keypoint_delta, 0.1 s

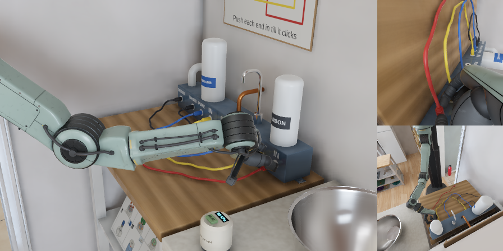R 208 566 979, 74 62 27, -46 17 87, 2, tips 18 41 129, 25 69 131, 8 55 75, -14 52 67. Base. Camera 1465, 0 41 91, 100 0 0

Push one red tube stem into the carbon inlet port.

R501501501498500505502498497t502508497i501491495m500500500r500500500 B500500500
